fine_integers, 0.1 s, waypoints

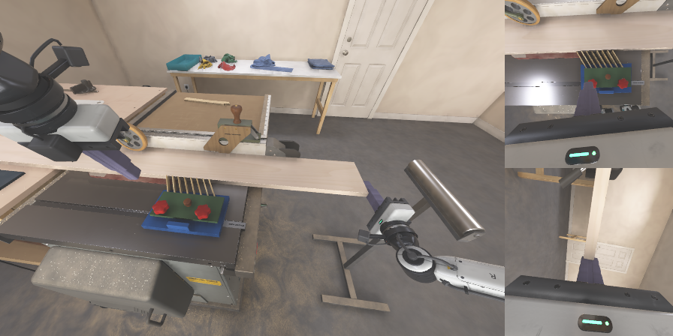R 529 -393 926, 99 -10 -13, 13 -1 99, 0. L 408 259 1113, 31 0 -95, 0 -100 0, 0. Base. Head 0 44. Camera 152 -1 1373, 72 0 -69, 0 -100 0
52913,-39339,92602,13510,12219,10736,0,40783,25940,111323,31008,61,4915,0,0,0,0,-7,7672

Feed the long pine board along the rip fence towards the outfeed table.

54229,-31434,93144,14628,14823,9949,0,40775,25992,111336,31043,107,4908,36,2,-2,-5,153,7642
